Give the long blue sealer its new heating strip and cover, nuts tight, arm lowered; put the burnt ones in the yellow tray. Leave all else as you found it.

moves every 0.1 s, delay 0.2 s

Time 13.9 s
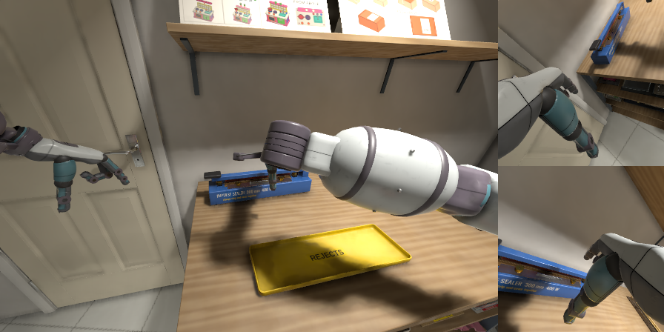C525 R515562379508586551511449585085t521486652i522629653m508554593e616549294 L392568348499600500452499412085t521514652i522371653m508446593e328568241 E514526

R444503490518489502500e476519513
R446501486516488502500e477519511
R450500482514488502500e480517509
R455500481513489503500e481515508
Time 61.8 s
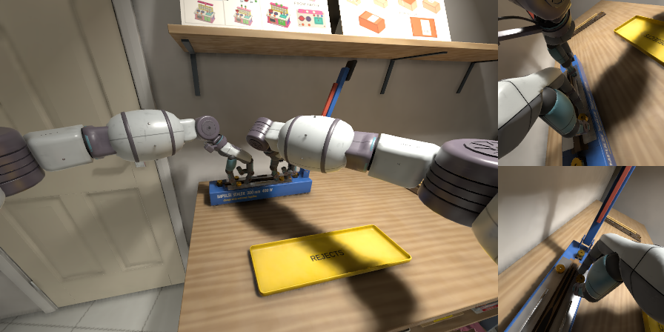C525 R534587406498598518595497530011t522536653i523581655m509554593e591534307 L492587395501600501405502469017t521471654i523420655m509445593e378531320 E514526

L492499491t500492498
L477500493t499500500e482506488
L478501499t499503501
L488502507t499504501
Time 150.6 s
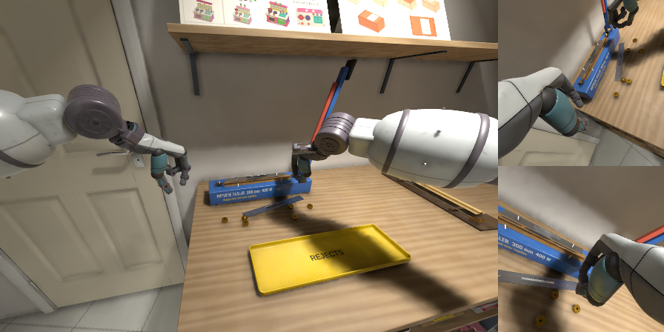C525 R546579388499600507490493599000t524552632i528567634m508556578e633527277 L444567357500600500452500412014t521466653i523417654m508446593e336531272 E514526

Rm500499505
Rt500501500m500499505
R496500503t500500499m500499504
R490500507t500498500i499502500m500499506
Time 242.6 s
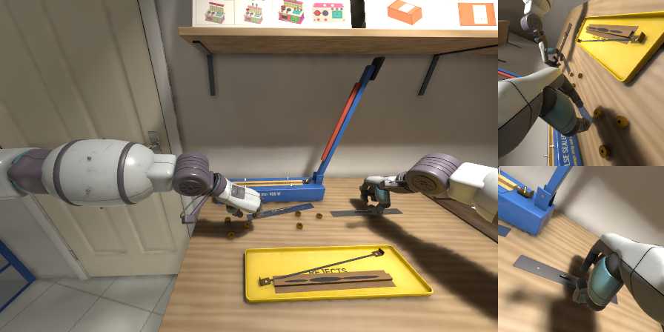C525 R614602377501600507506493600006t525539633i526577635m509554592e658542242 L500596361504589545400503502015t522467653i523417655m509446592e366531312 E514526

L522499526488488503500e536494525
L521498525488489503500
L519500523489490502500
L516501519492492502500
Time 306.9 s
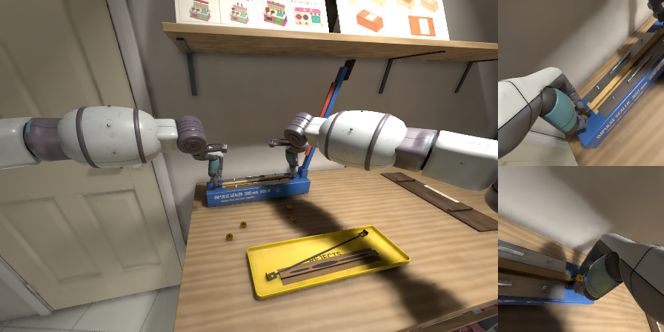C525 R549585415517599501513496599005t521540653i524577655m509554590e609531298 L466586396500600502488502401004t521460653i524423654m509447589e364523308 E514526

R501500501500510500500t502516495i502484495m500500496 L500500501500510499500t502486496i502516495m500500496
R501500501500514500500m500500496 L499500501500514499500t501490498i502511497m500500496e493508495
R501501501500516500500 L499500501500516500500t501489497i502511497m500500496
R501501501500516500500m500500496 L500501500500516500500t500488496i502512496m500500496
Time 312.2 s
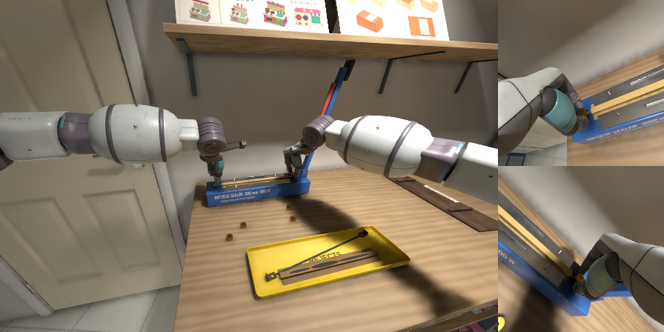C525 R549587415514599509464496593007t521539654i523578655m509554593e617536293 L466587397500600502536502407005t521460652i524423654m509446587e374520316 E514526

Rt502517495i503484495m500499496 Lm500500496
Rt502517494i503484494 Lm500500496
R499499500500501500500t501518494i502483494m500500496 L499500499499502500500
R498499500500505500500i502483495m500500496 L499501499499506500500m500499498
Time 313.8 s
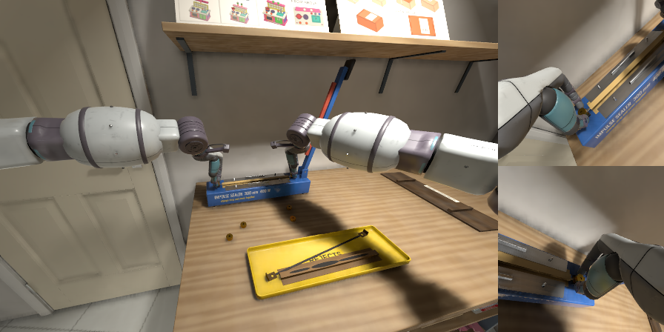C525 R548586415517599502507497600005t519540653i524576655m509555579e610532297 L465587396500600501493501400005t523459652i524423654m509444579e365523309 E514526

Rt501503499i500498499m500501500 Lt499498500i500502500
Rt500499500i500501500m500499500 Lt500501500i500499500
Rm500499500
L500500500t500501500
Rt501499500i500501500 Lt500501500i500500499
Rt500496500i499503500 Lt500502500i500499500
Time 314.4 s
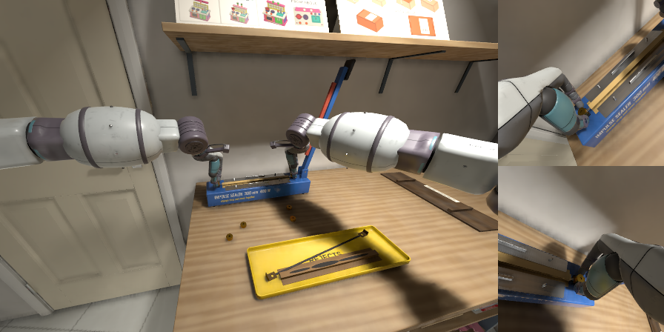C525 R549586415517599502507497600008t519538653i524578655m509555579e610532297 L466587396500600501493501400008t523461652i524420654m509444579e365523309 E514526

Rt502492500i499507500m500499505
Rt502495500m500499508 Li500499500
Ri500502500m499500510 Lt500502500m500501502
Rm499500508 Lt499503500i499499500m500501507
Rt501501500m500501506 Lt499504501i500498501m500502509
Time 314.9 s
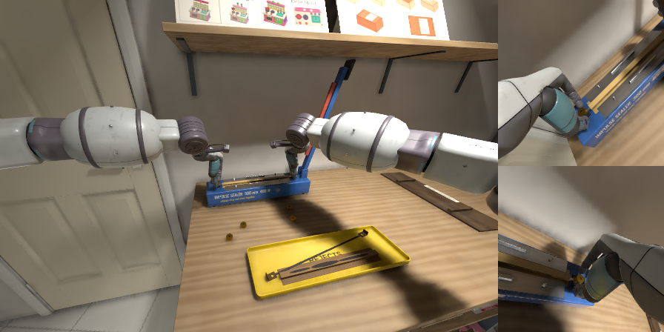C525 R549586415517599502507497600017t520532653i523585655m509553587e610532297 L466587396500600501493501400010t523463652i524419654m509445579e365523309 E514526

R500498499e500494499 L500498500t499503501i500498501m500502506
R500492499 L500492500m500501505
R499486496500501501500 L502488497500501500500t499501500i499500500m500500503
R497489485501505502500 L508490488500505500500m500500503e498500498
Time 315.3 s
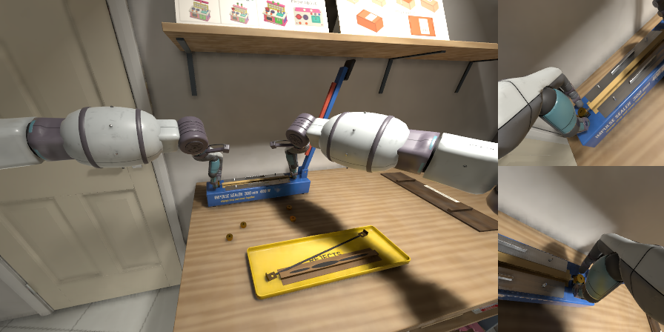C526 R549586415517599502507497600016t521533653i523583655m509554592e610530297 L466587396500600501493501400014t522466653i523417655m509447588e365522309 E514526

R495493473502509504500 L515493479500509500500m500499502e496503497
R492497462502513506500 L520496470499513500500m500499502
R491498455502515507500e519497486 L523497465499515500500m500499502
R490499452502516507500e517498487 L525498463499516500500
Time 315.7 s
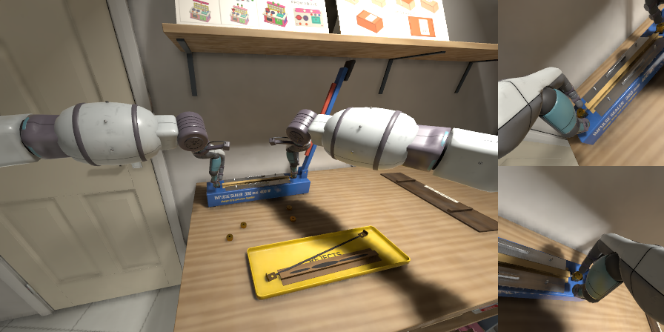C525 R547582407513599503516495599016t521533653i523583655m509554593e616529293 L470583390500600501484501401015t521467653i523417655m509447591e364522308 E514526

R490499452502516507500e514499489 L525500463499517500500
R490501453501516507500e513502490 L525501464499517500500
R490502454501516507500e510503492 L524504466499517500500
R491507458501517507500e508505494 L522510469499517500500
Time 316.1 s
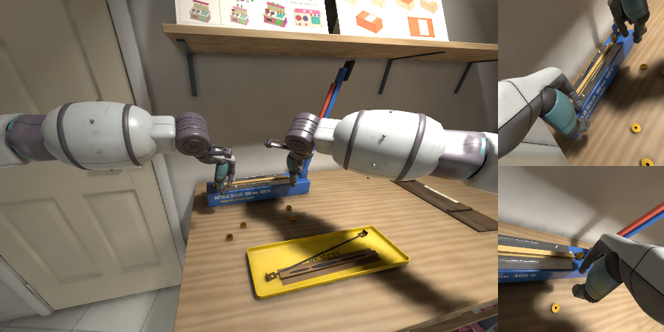C525 R543581388503600505539494592016t521533653i523583655m509554593e623529288 L480582375499600501461500408015t521467653i523417655m509446593e363522307 E514526

R492515463501516507500e506509496 L519517473498516500500
R494525471501515506500e505516498 L514525479498515499500
R496528478501514506500e502518500 L511527486499513499500
R497529485500512505500e501518501 L507527490499511500500
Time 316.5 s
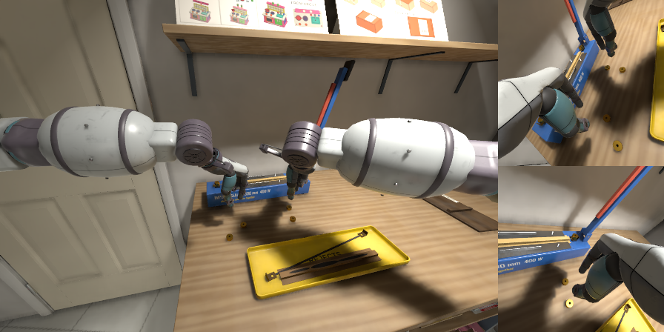C525 R539585371494599509560496580016t521533653i523583655m509554593e626533285 L489587362499600500440499420015t521467653i523417655m509446593e364524308 E514526

R498523490500509503500 L505521493499509500500
R498517493500505502500 L503515495499506499500
R499510496500503501500 L501509497500503499500
R500504498 L500504499500501500500
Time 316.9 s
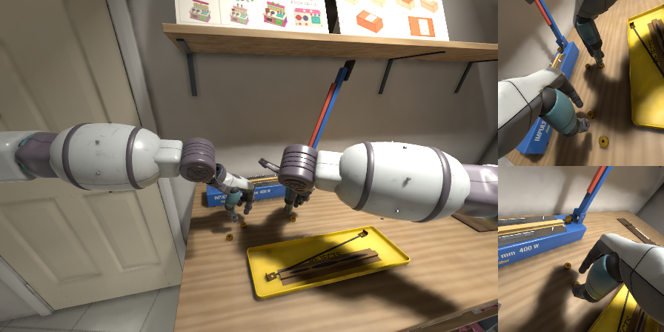C525 R538596365489599512572499570016t521533653i523583655m509554593e626540286 L492597358499600499428498430015t521467653i523417655m509446593e364527309 E514526

hold
R500500500500500500500
hold
R501501501 L501501500
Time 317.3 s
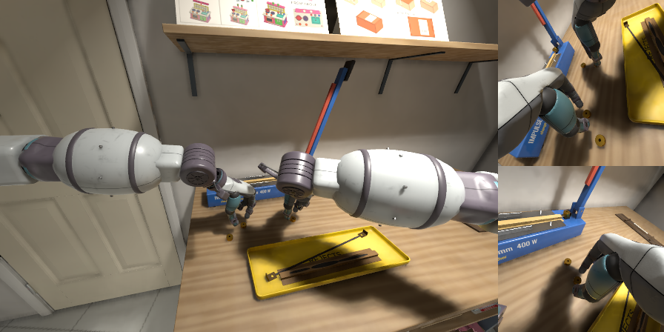C525 R538598364489599512573500568016t521533653i523583655m509554593e626541286 L493599357499600499427498431015t521467653i523417655m509446593e364527309 E514526

R503504502 L502504502
R504508503500500501500 L503508503
R505513503 L503513504
R504516503 L503515504
R503515501e501505499 L502514502
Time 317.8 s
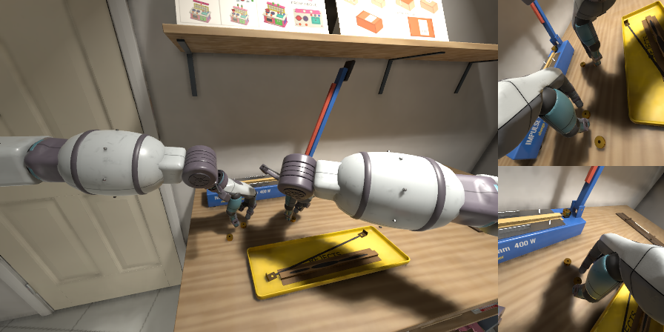C525 R539601365488598512573500568016t521533653i523583655m509554593e627543285 L494602359499600499427498431015t521467653i523417655m509446593e366528311 E514526

R501511500e500502500 L501510500
R500506500 L500506499
R499503500 L500503499
R500502500
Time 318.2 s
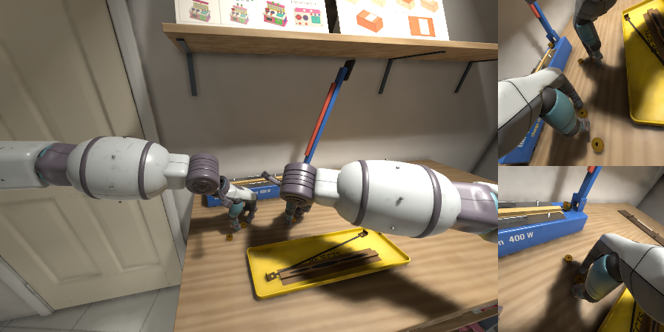C525 R540606366488598512573500568016t521533653i523583655m509554593e628544285 L494606359499600499427498431015t521467653i523417655m509446593e367530312 E514526

hold
Rt500499500
hold
L500502500
L500503500
hold
Rt500499500i499500500
hold
hold
R500502500
R500503500t500499500
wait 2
Rt500503500i500496500 Lt500497500i501504500
Rt500504500i501495500 Lt500496500i501505500
Ri501494500 Lt500496500i501505500
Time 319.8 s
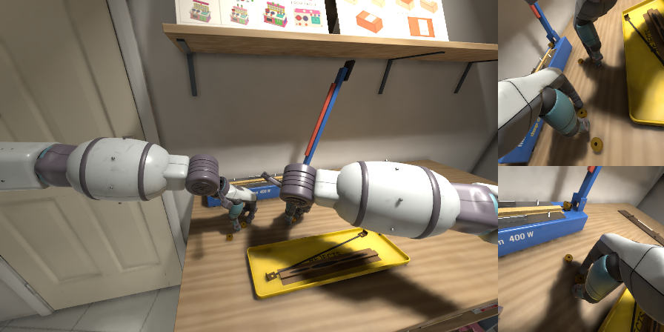C525 R540606366488598513573500568016t521533653i523583655m509554593e628545285 L494607359499600499427499431014t521467653i523417655m509446593e366530312 E514526

Rt500504500i501493500 Lt500497500i501506500
Rt500504500i501493500 Lt500497500i501506499
Rt500504500i501492499 Lt500497500i501507499
Rt500500499i501495499 Lt500497500i501507499
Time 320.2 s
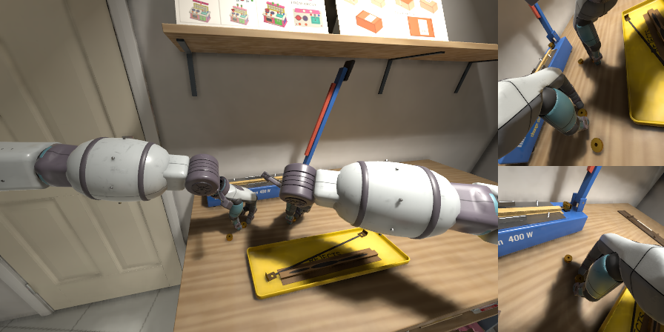C525 R540606366488598513573500568008t522538653i523578656m509554593e628545285 L494606359499600499427499431008t522462653i524421655m509446593e366530312 E514526

Rt500506498i501490497m500500499 L499503500t500498499i500505499
Rt501513496i502484495m500499496 Lt501491498i502511497m500500497
Rt502518495i503481494 Lt501484495i502516494m500501496
R499502500i503482494m500500496 L499502500t502483495i503517494m500500496
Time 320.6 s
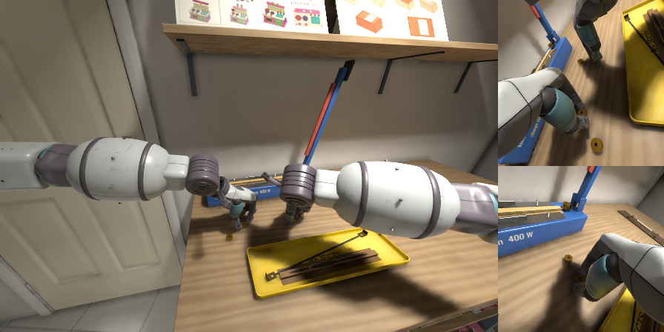C525 R540606366488598513573500568006t522538653i524575655m509554590e627545285 L494606359499600499427499431006t522461653i524424655m509446591e366530312 E514526

R499500500m500500496 L499500500t502483495m500500496
R499497500m500500496 L500497500i503517495m500500496
R499494500t501514496i502485495m500500496 L500494500m500500496
R500493500t501509498i502490497m500500496 L500493500m500500496
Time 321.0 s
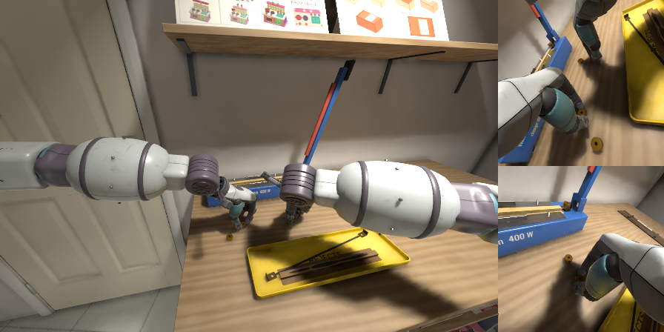C525 R540605366488598513573500568005t522539653i524575655m509554586e627544285 L494606359499600499427499431005t521460653i524425655m509446586e366529311 E514526

Rt500507499i501492498m500500496
Rm500500496 L500499500m500500496
Rt501508498m500501497
hold
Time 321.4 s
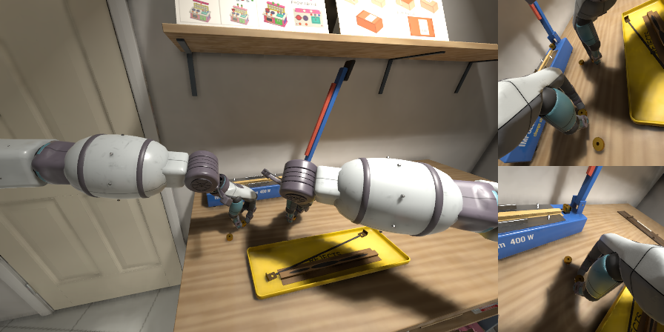C525 R540604366488598513573500568007t521538653i524575655m509554581e628544285 L494604359499600499427498431005t521461653i524425655m509446582e366529311 E514526

R499497501500501500500 L500496501500501500500m500499498e499502500
R499490503500502500500 L499489504500502500500
R498482506500504500500 L498481508500504500500
R498475509500506499500e491486508 L498473511500506499500
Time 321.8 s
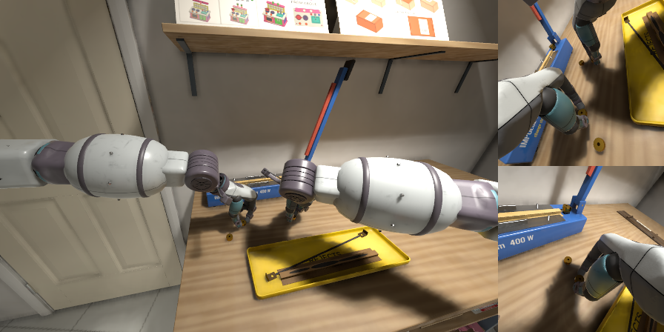C525 R540602366488598513574500567007t522538653i524575655m509555579e627543285 L494603360499600499426498432005t521461653i524425655m509445579e366529311 E514526

R497469514500507499500e485481512 L496466516500508499500
R496463519501509499500e480478515 L494461522500509499500
R493464527501511499500 L493464532500510499500
R492472536501512499500 L491474542501511499500
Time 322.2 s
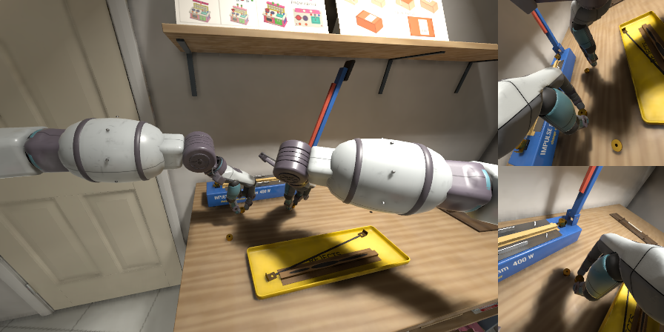C525 R538589372490598514581500559007t522538653i524575655m509555579e621536290 L492589366500600499419499441005t521461653i524425655m509445579e365524310 E514526

R491484543500512499500t501509498m500501500 L489486549501511499500e510507510
R490494547500511498500t501511497i502489496 L488496552500511499500
R490498547501510498500t501513497i502487496e460496522 L488501551500510499500
R491500543502509499500t501514496i502486496e461497520 L489501548501509499500
